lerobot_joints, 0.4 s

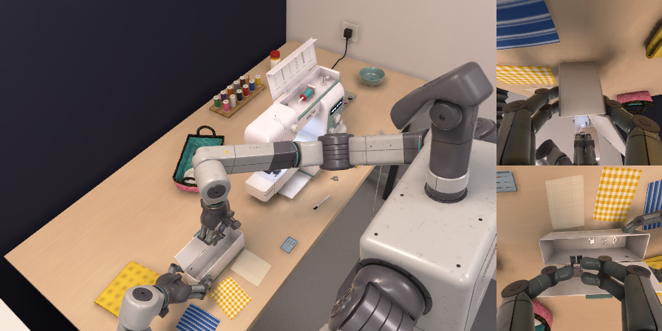R joints 73 -3 -59 68 -133 103 147, 555 122 115, 7 0 -100, 0 100 0, 8, tips 0 -16 129, 12 10 130, -12 10 130. L joints 31 54 -34 85 -68 68 -5, 547 229 53, 7 -80 -59, 99 0 11, 49, tips 0 35 145, 12 -32 146, -12 -30 147. Torso joints 206. Camera 19 583 1072, 47 -54 -70, -79 -61 -6
{"right_j1.pos": 72.6, "right_j2.pos": -3.5, "right_j3.pos": -59.2, "right_j4.pos": 68.0, "right_j5.pos": -132.7, "right_j6.pos": 103.3, "right_j7.pos": 147.0, "right_grip.pos": 6, "right_thumb_x.pos": 0.0, "right_thumb_y.pos": -15.5, "right_thumb_z.pos": 128.7, "right_index_x.pos": 11.5, "right_index_y.pos": 9.7, "right_index_z.pos": 130.4, "right_middle_x.pos": -11.5, "right_middle_y.pos": 9.5, "right_middle_z.pos": 130.4, "left_j1.pos": 31.2, "left_j2.pos": 54.2, "left_j3.pos": -34.4, "left_j4.pos": 85.0, "left_j5.pos": -68.1, "left_j6.pos": 67.5, "left_j7.pos": -4.6, "left_grip.pos": 39, "left_thumb_x.pos": 0.0, "left_thumb_y.pos": 35.2, "left_thumb_z.pos": 144.7, "left_index_x.pos": 11.5, "left_index_y.pos": -32.1, "left_index_z.pos": 146.1, "left_middle_x.pos": -11.5, "left_middle_y.pos": -29.9, "left_middle_z.pos": 146.5, "t1.pos": 206.2}

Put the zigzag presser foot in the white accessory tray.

{"right_j1.pos": 69.8, "right_j2.pos": -3.2, "right_j3.pos": -61.3, "right_j4.pos": 66.4, "right_j5.pos": -134.3, "right_j6.pos": 99.2, "right_j7.pos": 146.5, "right_grip.pos": 4, "right_thumb_x.pos": 0.0, "right_thumb_y.pos": -13.5, "right_thumb_z.pos": 127.8, "right_index_x.pos": 11.5, "right_index_y.pos": 8.7, "right_index_z.pos": 129.7, "right_middle_x.pos": -11.5, "right_middle_y.pos": 8.6, "right_middle_z.pos": 129.7, "left_j1.pos": 31.2, "left_j2.pos": 54.1, "left_j3.pos": -34.4, "left_j4.pos": 84.9, "left_j5.pos": -67.9, "left_j6.pos": 67.6, "left_j7.pos": -4.7, "left_grip.pos": 27, "left_thumb_x.pos": 0.0, "left_thumb_y.pos": 3.1, "left_thumb_z.pos": 134.0, "left_index_x.pos": 11.5, "left_index_y.pos": -5.4, "left_index_z.pos": 138.3, "left_middle_x.pos": -11.5, "left_middle_y.pos": -3.0, "left_middle_z.pos": 137.6, "t1.pos": 206.1}
